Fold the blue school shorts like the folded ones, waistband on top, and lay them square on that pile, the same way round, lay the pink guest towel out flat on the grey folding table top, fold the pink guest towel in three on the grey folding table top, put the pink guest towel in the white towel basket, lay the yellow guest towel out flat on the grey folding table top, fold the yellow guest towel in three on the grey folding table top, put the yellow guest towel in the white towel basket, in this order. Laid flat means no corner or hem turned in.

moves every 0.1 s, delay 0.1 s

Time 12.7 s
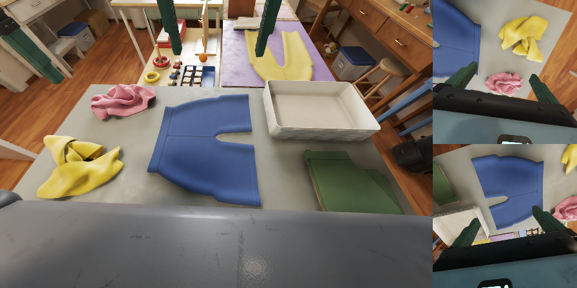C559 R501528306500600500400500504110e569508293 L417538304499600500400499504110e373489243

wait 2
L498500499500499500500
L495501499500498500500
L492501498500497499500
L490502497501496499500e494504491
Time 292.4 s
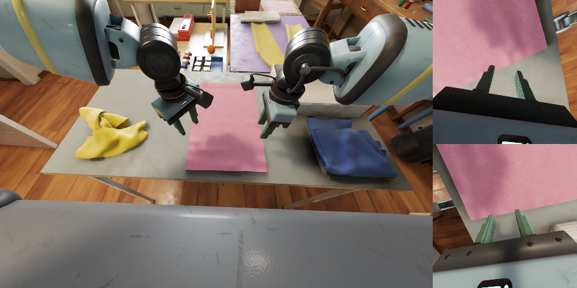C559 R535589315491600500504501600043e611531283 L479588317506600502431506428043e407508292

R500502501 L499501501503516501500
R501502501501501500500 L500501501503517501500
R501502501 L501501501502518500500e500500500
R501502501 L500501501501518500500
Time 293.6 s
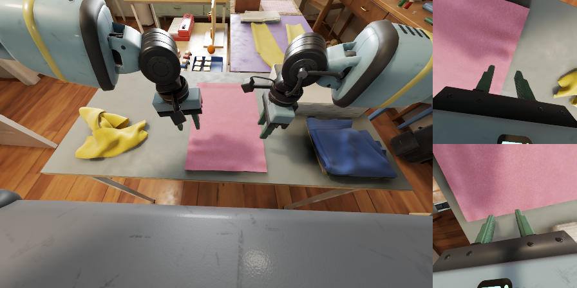C559 R536591316491600501504500600043e611533283 L479590318507600503400507502043e405513293

R500503502 L500503501502519500500
R500503502 L500504502502519500500
R500502501 L500504502501519501500
R500502501 L500504501501519501500e501501501
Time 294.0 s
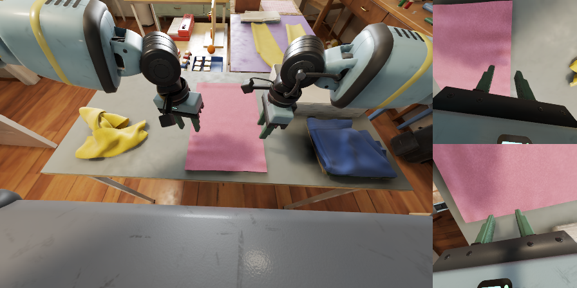C559 R536593317491600501505500600043e611533284 L479591319508600502405507531043e405515293

R501503501 L501503501501519500500
R501503501 L501503501501519500500
R500503501 L500504501502519500500
R500503501 L500504501502519500500
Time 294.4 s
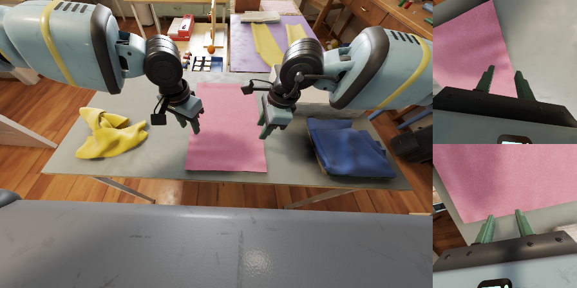C559 R536594318491600501504500600043e611534284 L479593320508600501418505557043e405517294

R500504501 L500504501501518500500
R500504501 L501504501501518500500e501502501
R500503501 L501504501502518500500
R501503501 L501504501502518500500
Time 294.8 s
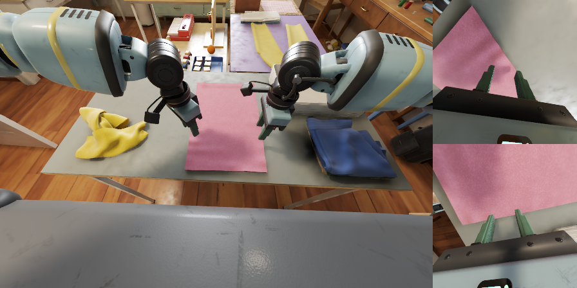C559 R536595318491600501504500600043e610535284 L480595320508600501437504578043e405519294

R501503501 L501504501502518500500
R500503501 L500504501502518500500
R500503501 L500504501501518500500
R500504501 L501504501501517500500
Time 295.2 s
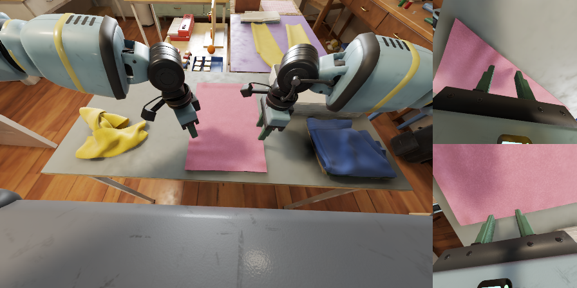C559 R536597318491600501504500600043e610535284 L480596320508600501461502592043e405521295

R500504501 L501504501501517500500e502501501
R500504500 L501504501502517499500
R500503500 L501504500502516499500
R500503500 L500504500501515500500
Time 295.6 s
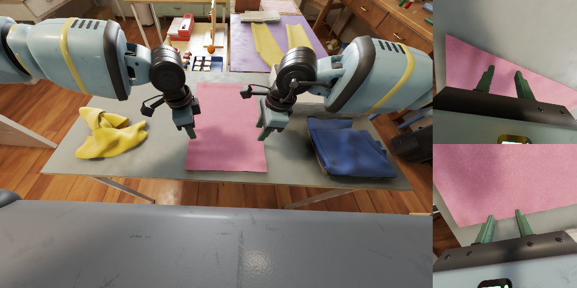C559 R536598319491600501504500600043e610536284 L480598321509600501486501599043e405522295

R500503501 L500504500501513500500
R500503500 L500504500501510500500
R500503500 L500503500501506500500
R500504500 L500503500
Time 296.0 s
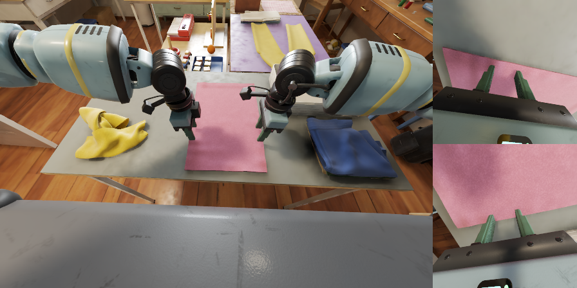C559 R536599319491600501504500600043e610537284 L480600321509600500503499600043e405524296

R500503500 L500503500
R500503500 L500503500
R500503500 L500503500
R500503500 L500503500
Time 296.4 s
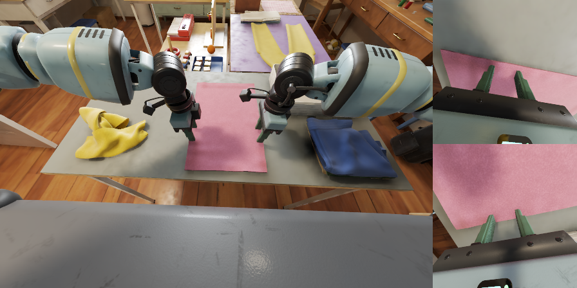C559 R536601319491600501504500600043e610538284 L480601321509600500504499600043e405525296

R500503500 L500503500
R500503500 L500502500
R500502500 L500502500
R500502500 L500502500
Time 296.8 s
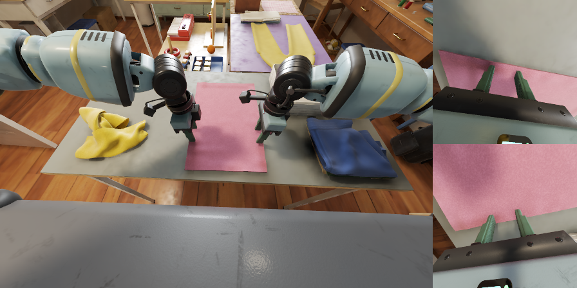C559 R536602319491600501504500600043e610538284 L480602321509600501504499600043e405526296

hold
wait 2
R500501500 L501501500
R500502500 L501502500
R500503500 L500503500
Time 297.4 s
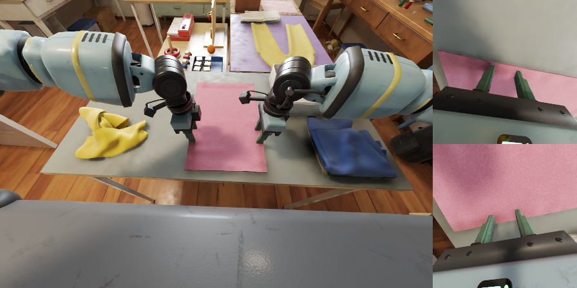C559 R536603319491600501504500600043e610539284 L480603321509600501504499600043e406526296

R500503500 L500503500
R500503500 L500503500
R500504500 L500503500500500500497
R499504500500499500497 L500503500
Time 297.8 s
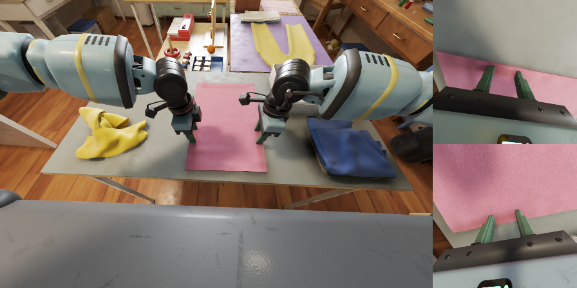C559 R536604319491600501504500600043e610539284 L480604321509600501504499600043e406527296

R499503500500500500496 L500503500
R500503500
R500503500500500500503
L500503500
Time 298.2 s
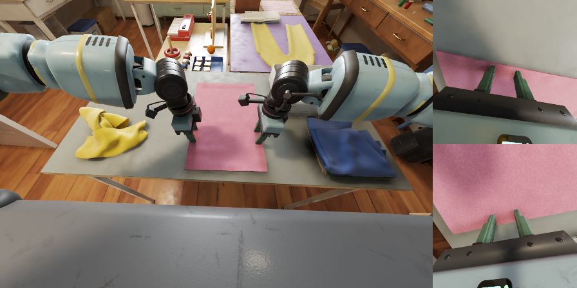C559 R536605319491600501504499600039e610540285 L480604321509600501504499600040e406527296

L500503500499500500503
hold
L500503500500500500497
hold
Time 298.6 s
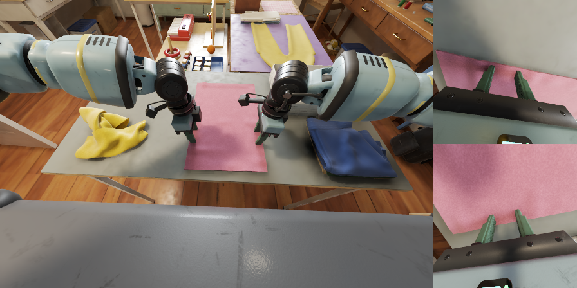C559 R536605319491600501504499600042e610540285 L481604321509600500504500600043e406527296

hold
hold
hold
R500503501499500500490 L500503501500500500490
R500503502499500500490 L500503502500500500490
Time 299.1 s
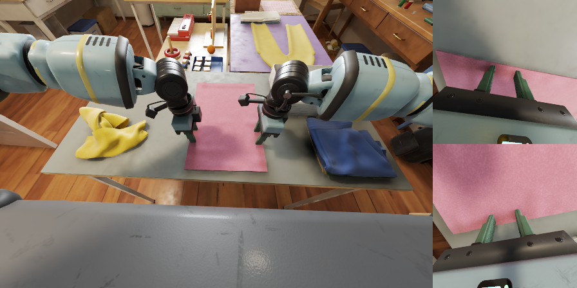C559 R536605319491600501504500600042e610540285 L481604321509600500504499600033e406527296

R500503503500500500490 L500503503500500500490
R501503504500500500490 L500503504500500500490
R501503505500500500490 L500504504500500500490
R500503505500500500490 L500504505500500500490
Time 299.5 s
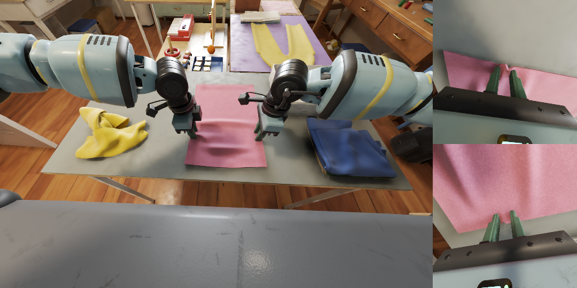C559 R536605320491600500504500600018e609540285 L481604322509600501504499600014e406527297

R500503504500500500491 L500503504500500501494
R500503504500500500494 L500503504500500501495
R501503504500500500495 L499503504
R501503505 L499504505
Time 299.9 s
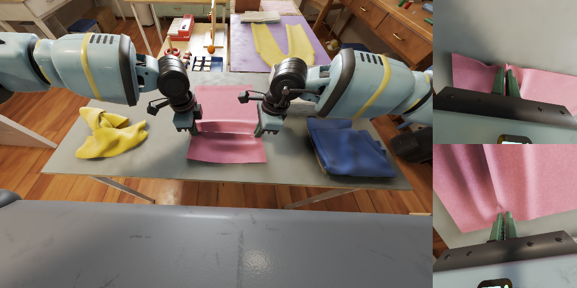C559 R536605322491600500504500600003e609540285 L481604324509600500504499600005e407528297

hold
L499503502500500500490
hold
R500504502500500499490
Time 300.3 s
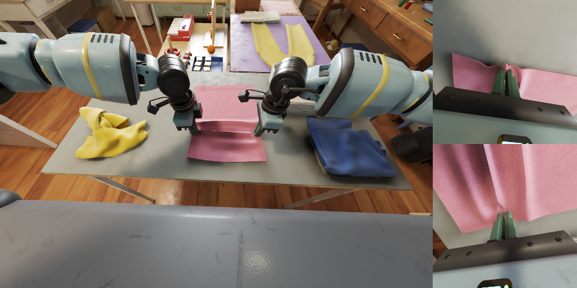C559 R536605322491600500504500600003e608540285 L481604325509600500504499600004e407528297

hold
L499504502
hold
hold
R501493503500500501500 L499493503
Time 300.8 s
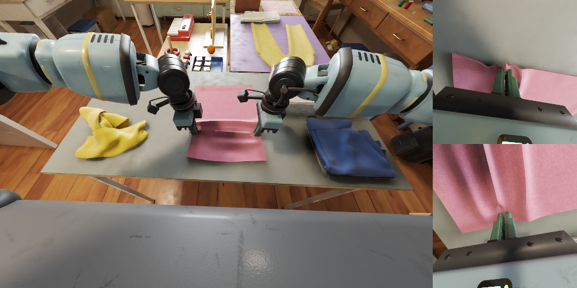C559 R536605323492600500504500600003e608540286 L481604325509600500504499600004e407528297

R501481504 L499482504500499500500
R501472505500499501500 L499473505499499499500
R501468503500499502500 L499468504
R501465504500500502500 L499465505500500499500e496482495
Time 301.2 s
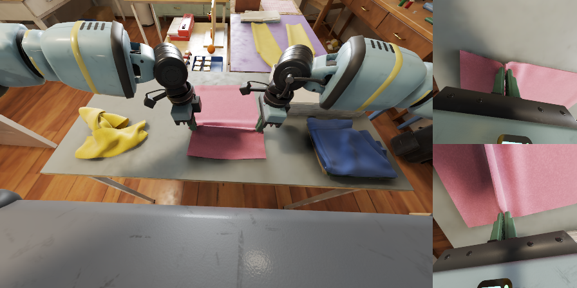C559 R536598324490600500504500600003e608537285 L481597326510600500503500600004e406525296

R501463504500500502500 L500463505500500498500e497482495
R501460505500500502500 L500461505500500497500e498482495
R500460504500500502500 L500460504
R500458503500500502500 L500458503500500498500
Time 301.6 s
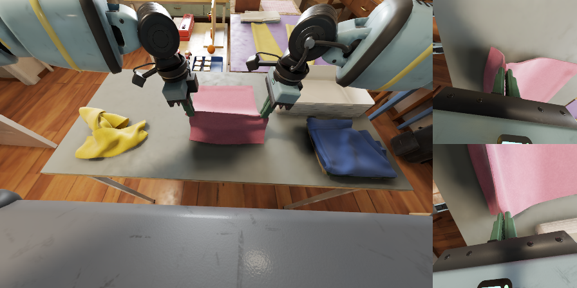C559 R536581325487599501503499600003e609530284 L481581327513599499503500600004e405518294

R501458500499500503500 L500459501500500497500
R500458497e500479496 L499459499500500497500
R500459494500500502500 L499459495
R500460490500500502500 L500460491500500499500e499481492
